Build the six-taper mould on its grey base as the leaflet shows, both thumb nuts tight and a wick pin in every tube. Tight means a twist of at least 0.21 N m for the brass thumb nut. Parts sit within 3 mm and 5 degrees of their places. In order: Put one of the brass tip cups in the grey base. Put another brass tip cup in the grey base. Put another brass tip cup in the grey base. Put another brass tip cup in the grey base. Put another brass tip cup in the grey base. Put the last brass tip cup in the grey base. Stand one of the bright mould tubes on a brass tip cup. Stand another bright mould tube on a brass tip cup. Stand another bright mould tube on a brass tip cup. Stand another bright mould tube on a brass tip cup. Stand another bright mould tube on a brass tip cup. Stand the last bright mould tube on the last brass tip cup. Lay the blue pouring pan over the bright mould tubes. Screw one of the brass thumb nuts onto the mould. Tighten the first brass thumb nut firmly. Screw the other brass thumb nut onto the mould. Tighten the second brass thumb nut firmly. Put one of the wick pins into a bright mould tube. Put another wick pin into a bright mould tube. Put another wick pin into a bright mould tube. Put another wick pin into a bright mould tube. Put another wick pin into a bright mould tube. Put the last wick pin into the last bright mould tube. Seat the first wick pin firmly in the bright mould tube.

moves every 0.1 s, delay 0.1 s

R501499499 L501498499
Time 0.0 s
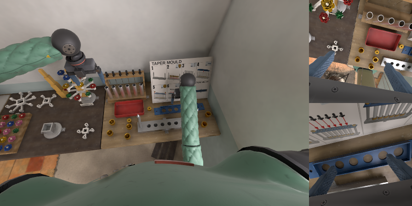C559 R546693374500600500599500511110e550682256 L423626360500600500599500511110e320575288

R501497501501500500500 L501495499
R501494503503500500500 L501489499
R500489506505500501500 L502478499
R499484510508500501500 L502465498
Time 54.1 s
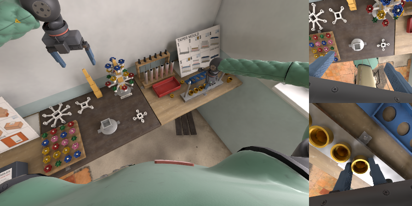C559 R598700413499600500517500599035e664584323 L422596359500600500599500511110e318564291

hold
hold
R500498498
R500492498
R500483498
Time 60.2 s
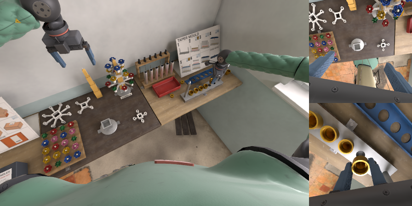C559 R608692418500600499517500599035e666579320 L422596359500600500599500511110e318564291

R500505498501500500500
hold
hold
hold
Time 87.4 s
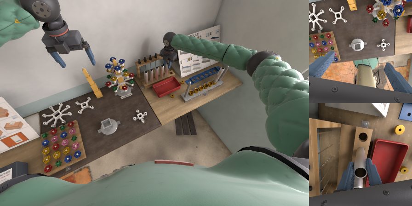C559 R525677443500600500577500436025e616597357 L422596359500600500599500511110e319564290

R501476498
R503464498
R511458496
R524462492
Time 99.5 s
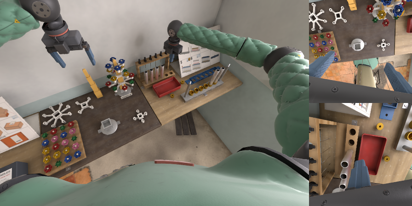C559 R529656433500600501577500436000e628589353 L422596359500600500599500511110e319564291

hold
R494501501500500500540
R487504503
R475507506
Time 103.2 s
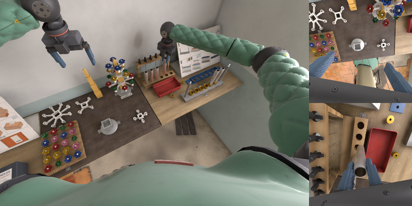C559 R523656435500600501577501436025e626590355 L423596359500600500599500511110e320564291

R552487484e535491481
R552491483e535491479
R553494483e534491478
R552496484
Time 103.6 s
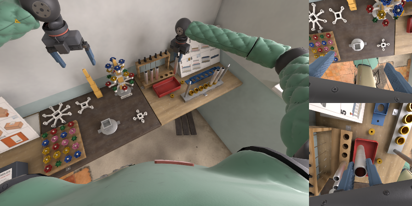C559 R544651428499600500577501436025e643585344 L422596359500600500599500511110e319564291

R553496485
R551496484
R552498484
R553498484e526489475
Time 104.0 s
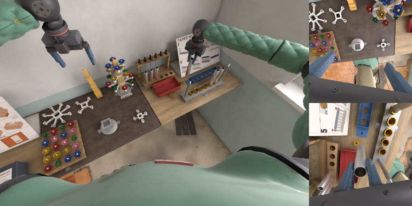C559 R565650422499600500577501436025e658582331 L422596359500600500599500511110e319564291

R553500485
R551502485500499499500
R549510485
R542516487
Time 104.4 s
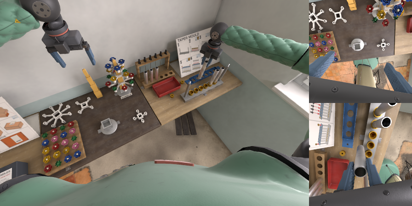C559 R588651416500600500577500436025e669577318 L422596359500600500599500511110e318564291

R529523491
R515526495
R506522498e495507505
R501513499
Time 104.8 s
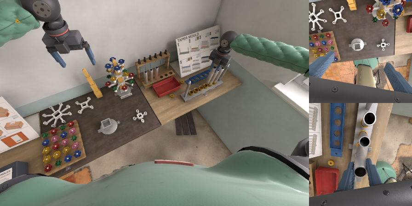C559 R598662414500600500577500437025e671578314 L422596360500600500599500511110e318565292

R499505499
hold
hold
hold
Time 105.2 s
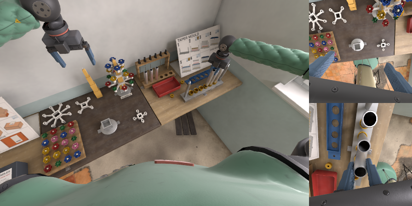C559 R599665413500600500577500437025e672578313 L422596359500600500599500511110e318564291

hold
hold
R498498499
R497497500
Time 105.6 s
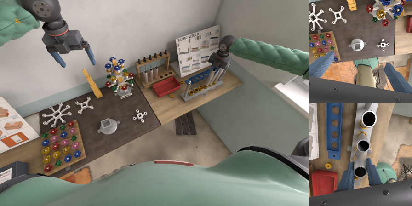C559 R599665413500600500577500436025e671578314 L422596359500600500599500511110e318564291

R497497499
R498497499
hold
hold
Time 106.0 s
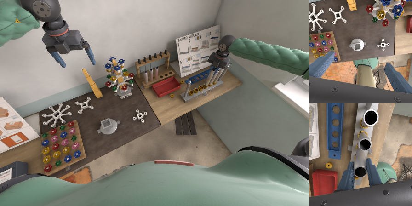C559 R598664414500600500577500436025e671579314 L422596359500600500599500511110e318564291

hold
R499500498
R499502498
R499504498
R499503499
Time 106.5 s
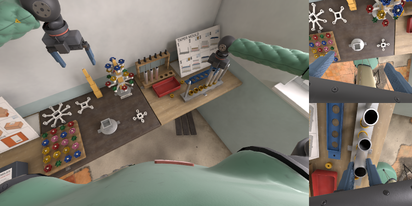C559 R598666413500600500577500436025e671579314 L422596359500600500599500511110e318564291

R499503499
R499503499
R499503498
R499503498
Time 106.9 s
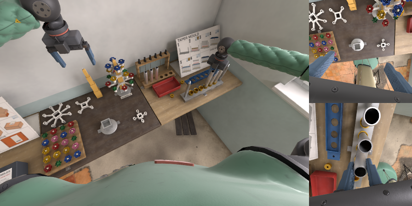C559 R598668413500600500577500436025e671580314 L422596359500600500599500511110e318564291

R499503499
R499504499
R499503499
R499503498
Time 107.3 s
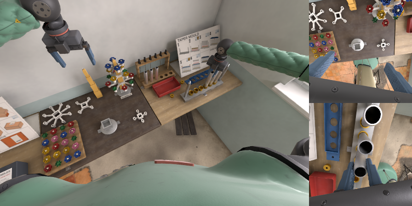C559 R598670414500600500577500436025e670581314 L422596359500600500599500511110e318565291

R499503498
R499498499
hold
hold
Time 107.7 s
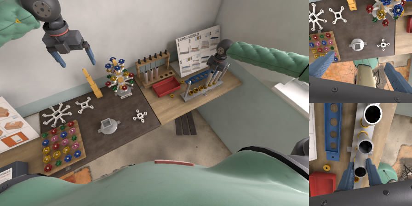C559 R598670414500600500577500436025e670581315 L422596360500600500599500511110e318565291

hold
hold
hold
R499498499500500500515
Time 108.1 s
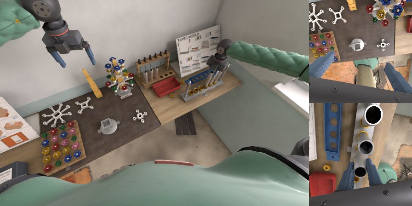C559 R598670413500600500577500436025e670581314 L422596359500600500599500511110e318564291

R498497499
hold
R499498499
R500498499
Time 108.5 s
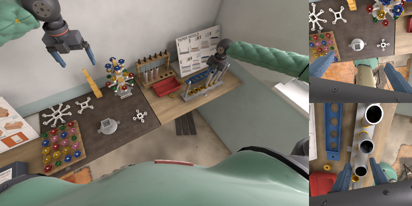C559 R597670414500600500577500436040e670581314 L422596359500600500599500511110e318564291

R500491498
R499482498
R497470499
R493461500
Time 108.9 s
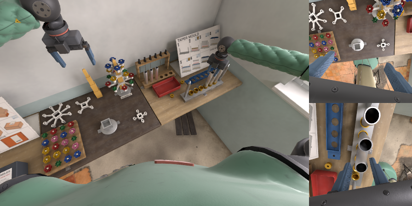C559 R597661414500600500577500436040e671579314 L422596359500600500599500511110e318564291

R481461503
R465469505
R453480508e476506532
R447488510500500500500e471509536
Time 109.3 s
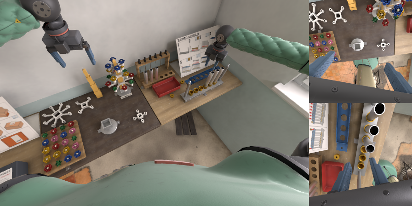C559 R585651416500600500577500436040e667578321 L422596360500600500599500511110e318565292

R444493510e467513537
R443496510e464515537
R445498509e462514536
R445499509501501500500e460515535
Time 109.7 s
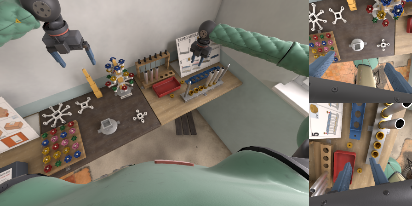C559 R562650421500600500577500436040e655583334 L422596359500600500599500511110e319564291

R444499509e457514535
R444500510e456512534
R446501511e454511533
R445503510e452512531
